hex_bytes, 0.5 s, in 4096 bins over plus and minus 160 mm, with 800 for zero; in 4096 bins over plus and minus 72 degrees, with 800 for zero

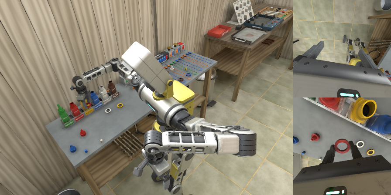R -519 937 1054, 1 100 -1, 18 0 98, 45. L -26 735 388, 0 100 0, -55 0 84, 110. Base. Camera 1095, -6 65 76, 100 9 0

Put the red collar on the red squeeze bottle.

CF280F657800800800A5C800800800800800800000800800800
